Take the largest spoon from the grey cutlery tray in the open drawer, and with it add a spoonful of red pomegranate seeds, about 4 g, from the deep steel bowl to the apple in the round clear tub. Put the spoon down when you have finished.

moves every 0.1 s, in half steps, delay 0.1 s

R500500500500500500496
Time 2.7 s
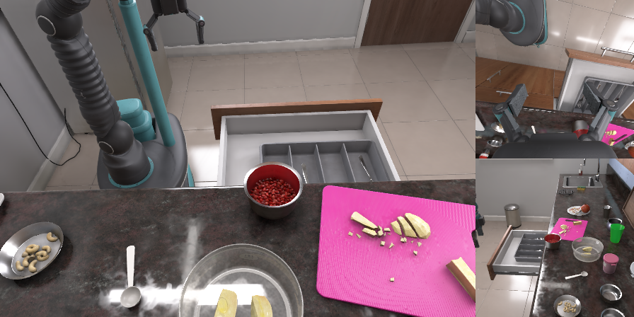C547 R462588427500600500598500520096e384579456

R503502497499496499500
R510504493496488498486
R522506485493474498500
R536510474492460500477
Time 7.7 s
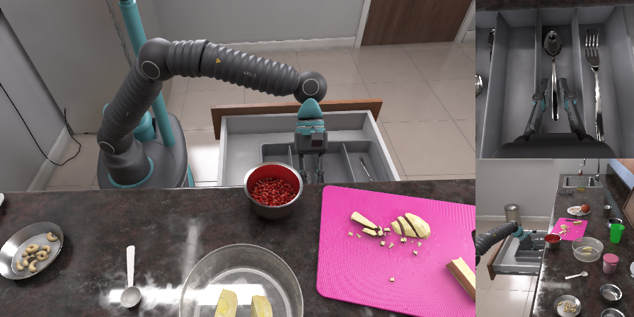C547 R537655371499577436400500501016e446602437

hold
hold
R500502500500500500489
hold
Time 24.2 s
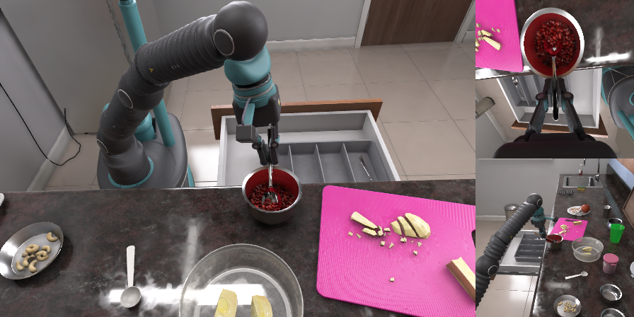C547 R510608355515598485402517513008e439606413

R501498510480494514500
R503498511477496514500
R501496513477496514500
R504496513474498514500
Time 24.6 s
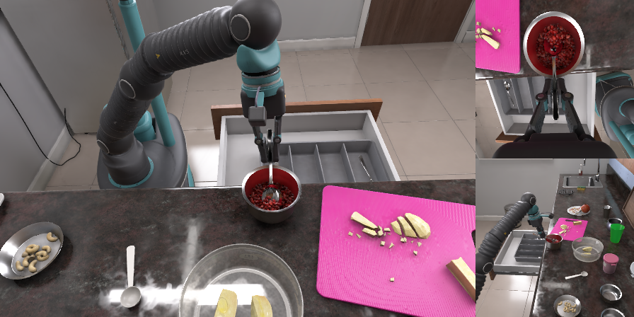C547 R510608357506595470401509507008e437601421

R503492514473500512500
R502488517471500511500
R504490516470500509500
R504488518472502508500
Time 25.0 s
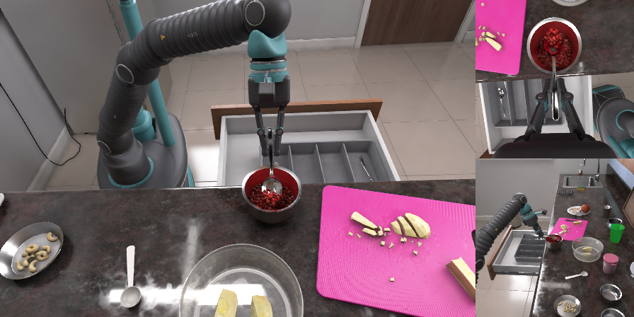C547 R511607359499588452400502506008e434596430

R503488514476502507500
R501492510483500505500
R501496504491500503500
hold
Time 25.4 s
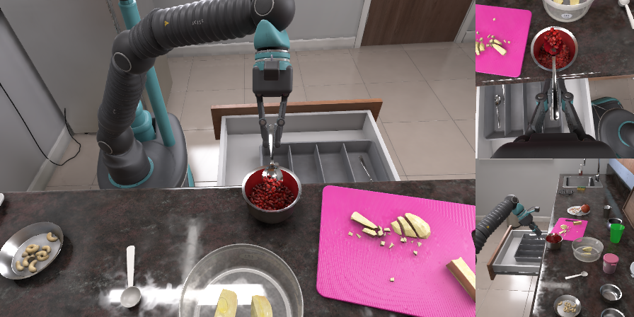C547 R512605362495579439400498506008e432594435

hold
hold
hold
hold
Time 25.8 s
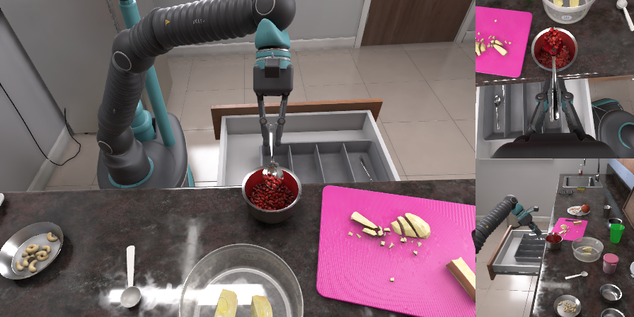C547 R512605362495579439400499506008e432594434

R497498500502500493500
R497498500506500486500
R497496497512500475500
R499498496516500465500
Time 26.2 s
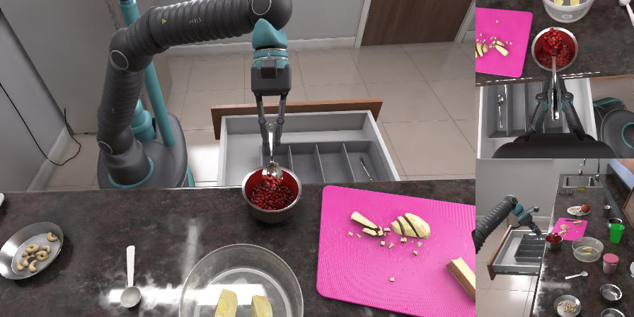C547 R512605362500581441400505506008e429592434

R497492494519502457500
R499492493524504452500
R499494490525508451500
R496494490525510451500
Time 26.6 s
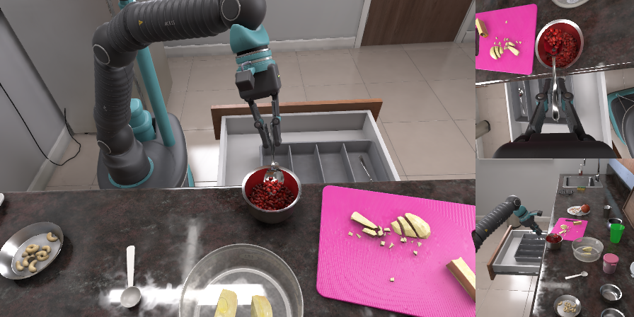C547 R512604361525585454407534512008e418588434

R497496489522512454500
R499496490521512461500
R499498493515510472500
R497498494509506483500
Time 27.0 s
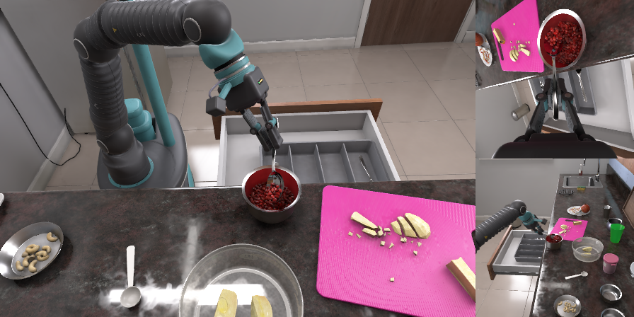C547 R511603358547581465422557527008e411585435

R499498499504504490500
R499500499
hold
hold
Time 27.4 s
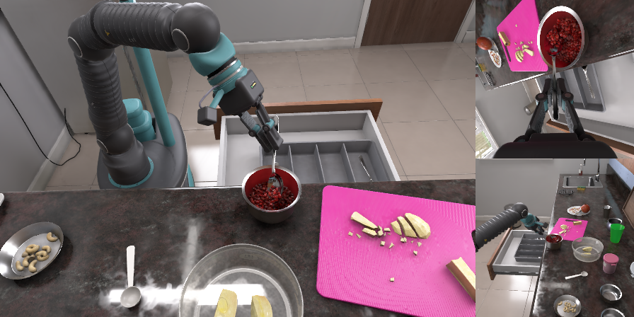C547 R511603358551579466427560531008e409585435

hold
hold
hold
R500500500
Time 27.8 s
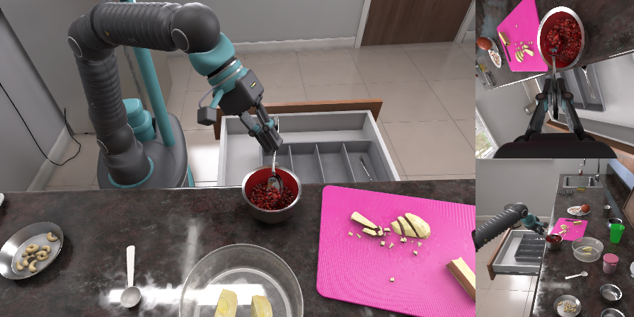C547 R511603358551579466426560531008e409585435

hold
R500500500499498501500
R500500503496496507500
R500500506491494514500
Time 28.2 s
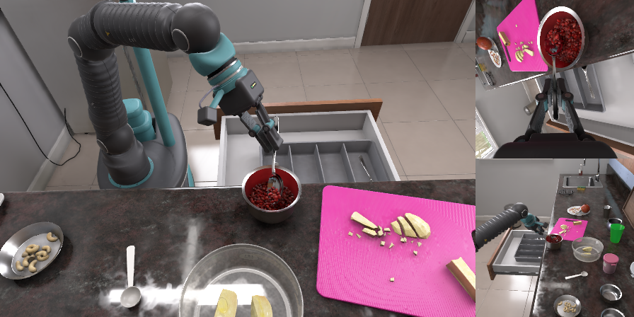C547 R511603358550580466426560530008e410585435

R498500507487490524500
R498500507482488534500
R498500510478486541500
R498500510475486546500
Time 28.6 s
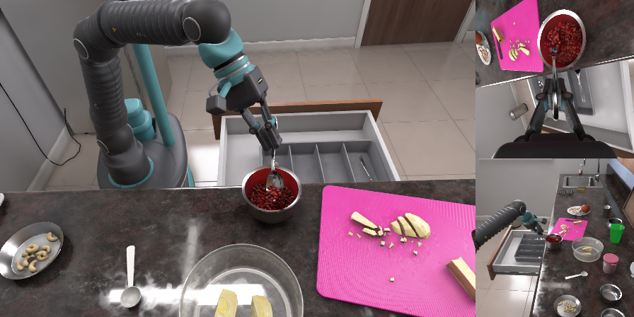C547 R511603359538584460414547518008e415587435

R497502508475488549500
R498504504475490546500
R493502493477492542500
R488502476481494535500
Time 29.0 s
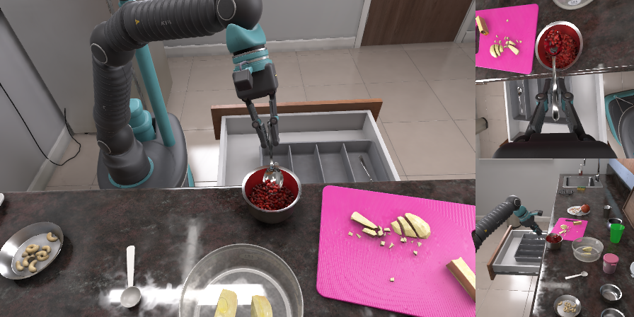C547 R510604361514584447402518503008e424590435

R483502453487496524500
R476502434491496511500
R469500419496494501500
R466500413499494493500
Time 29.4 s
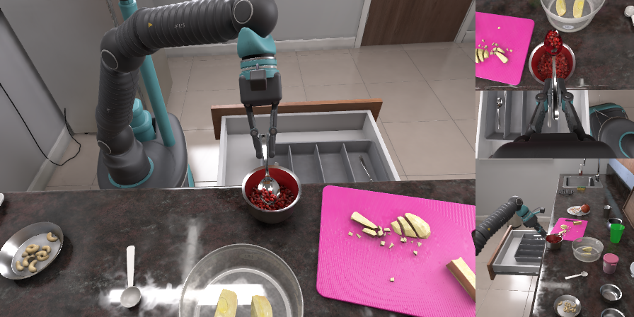C547 R506604350504580440400504499008e426592430

R465500412500494489500
R466498416499492484500
R469498424500492483500
R473500437503492477500
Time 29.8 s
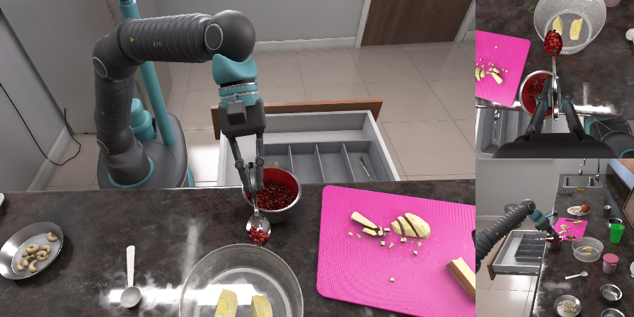C547 R500604332514579441401512493008e422593423

R477502447511494468500
R478504454518498458500
R480506459528502443500
R481508463534504434500
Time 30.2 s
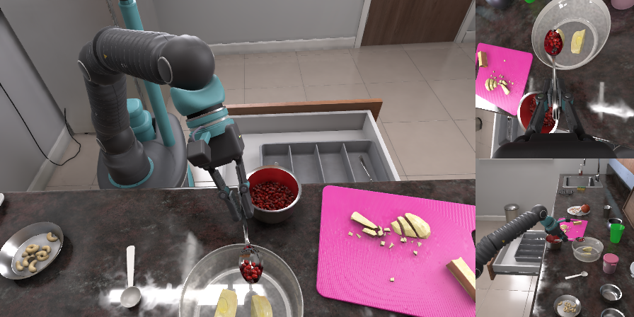C547 R496605321535579450407537493008e414592418

R484506469535508430500
R489504477534512431500
R492498489530514436500
R494496494525516440500
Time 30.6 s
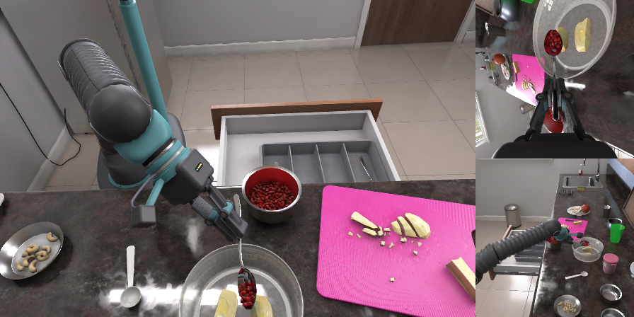C547 R493606314568564465436576514008e405589417

R496496496522518442500
R497496497521518447500
R499496499518516455500
R497498500512514466500
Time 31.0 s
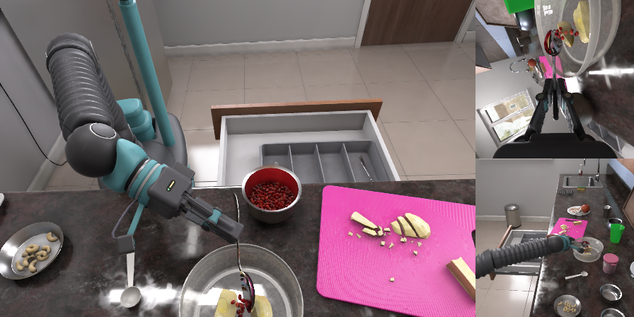C547 R492606314585540465472590534008e400587421

R497498500508510479500
R499498501503506489500
hold
hold
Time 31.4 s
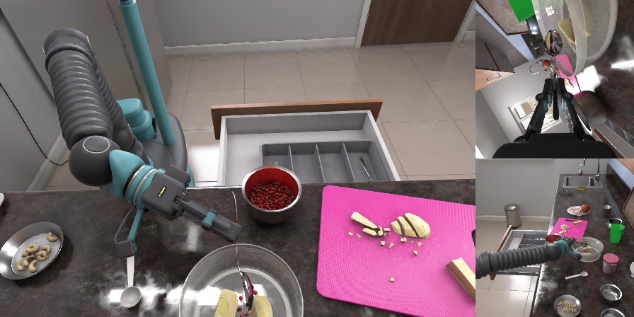C547 R492606313587530461487591540008e399586423

hold
hold
R501494501498500504500
R498488504497500511500
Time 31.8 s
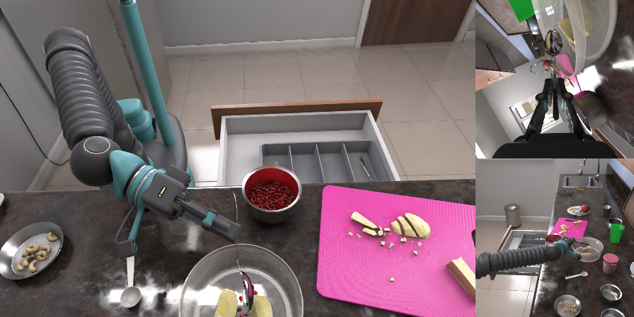C547 R492605313587530461487591540008e399586423

R494482508492500521500
R488478511489502529500
R481474518485504542500
R471476525482504553500
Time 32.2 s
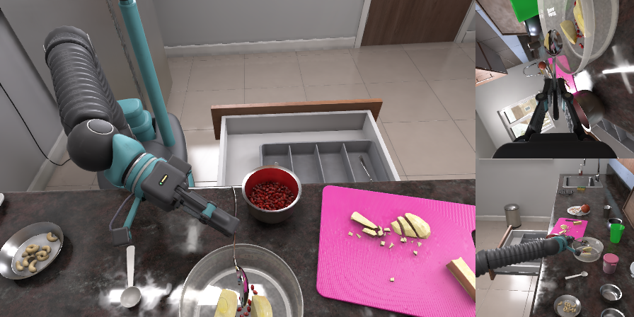C547 R490602315581542458472590534008e399585426

R463484528483506560500
R454498527485510565500
R453516526487512568500
R456536523490514571500
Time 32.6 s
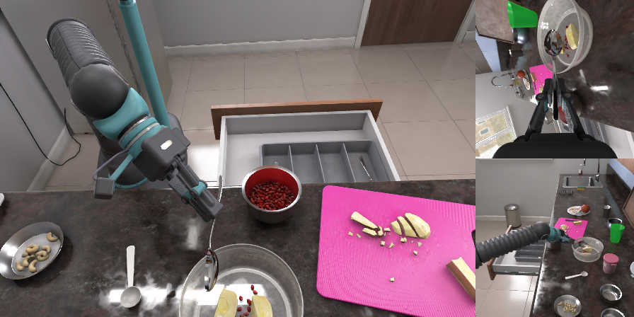C547 R482599321555565447437573526008e400584431

R467554518494516572500
R477564514499518571500
R489570508503516567500
R496566504504514562500
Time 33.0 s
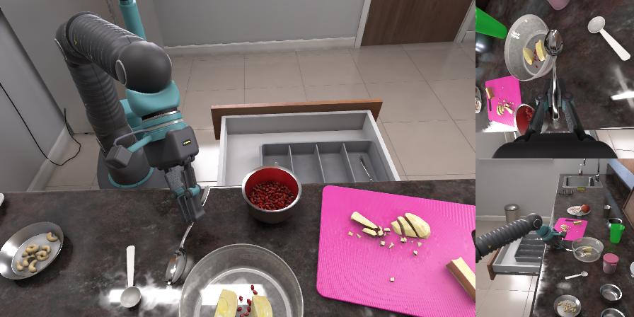C547 R475610324512579440413537532008e408586429

R501560501505512551500
R503552500506508538500
R503540500507506524500
R503530500505504514500
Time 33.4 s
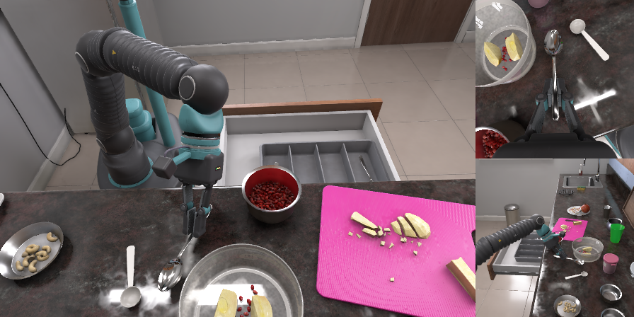C547 R476622324481579442408506539008e418591423

R500518500504502507500
R500512500
hold
hold
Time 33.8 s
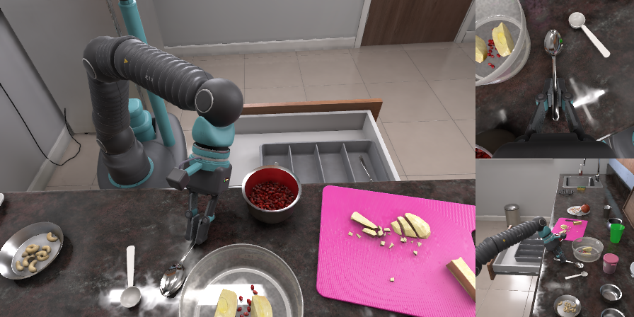C547 R476625324476580444408501540008e420592422

hold
R500500500500500500524
hold
hold
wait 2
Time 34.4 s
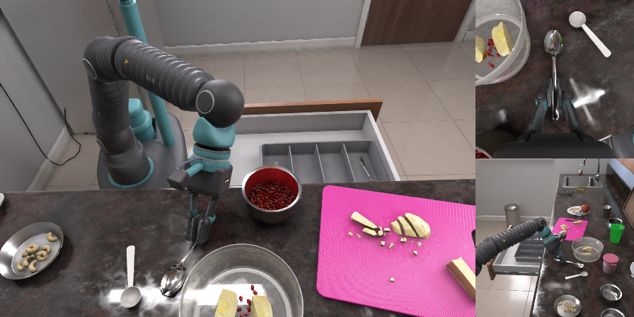C547 R476625324476579444408501540022e420592422

hold
hold
hold
R500494500
R500482500
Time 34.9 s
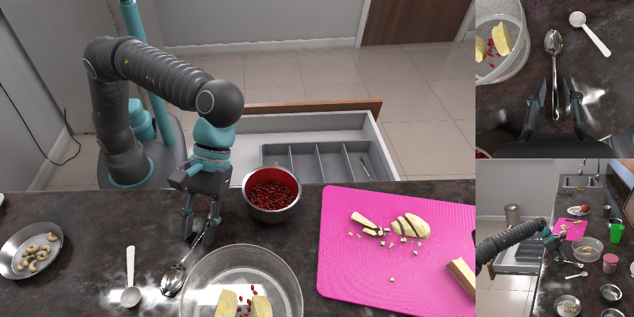C547 R476625324476580444408501540032e420592422

R501458504500500500532
R504432510
R509416521500500500540
R515414533500500500540
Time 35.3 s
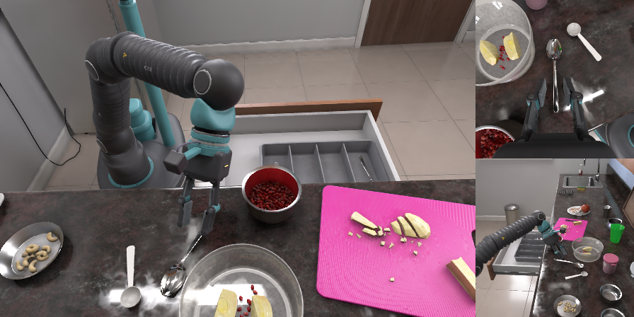C547 R477612327476580444408501540039e422593421

R516426537500500500540
R514448531500500500540
R509470521500500500524
hold
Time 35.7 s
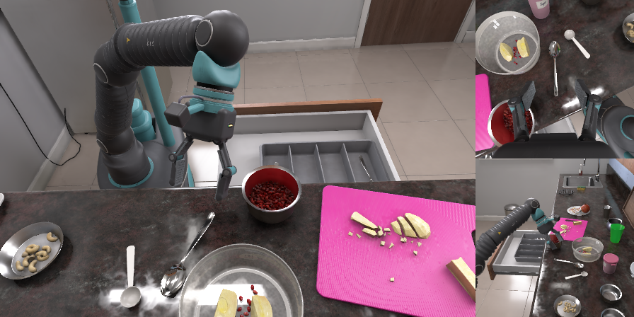C547 R480600333477580444408501540072e426595421

R501498501
hold
hold
hold
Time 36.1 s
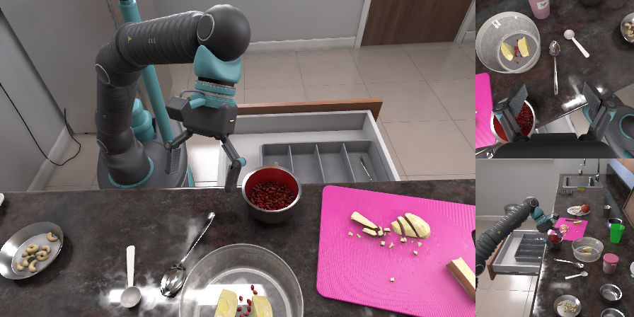C547 R480600333476580444408501540096e426595421

hold
hold
hold
hold
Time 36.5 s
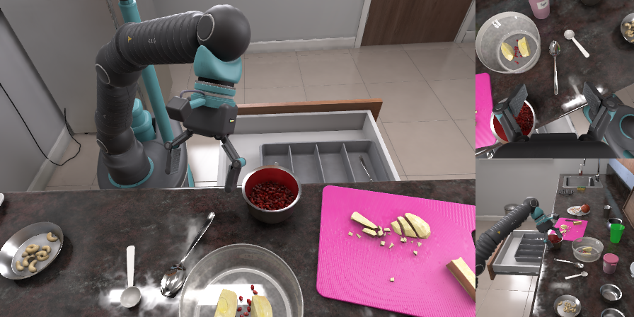C547 R480600333476580444408501540096e426595421

hold
hold
hold
hold
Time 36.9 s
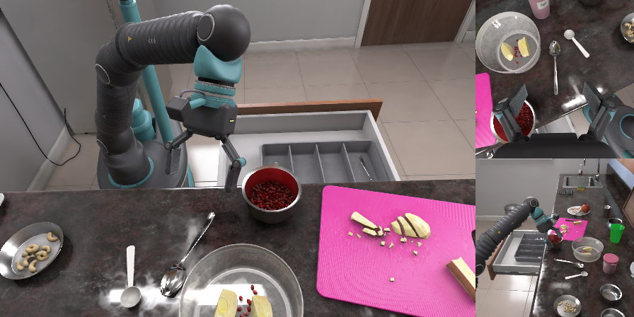C547 R480600333476580444408501540096e426595421

done
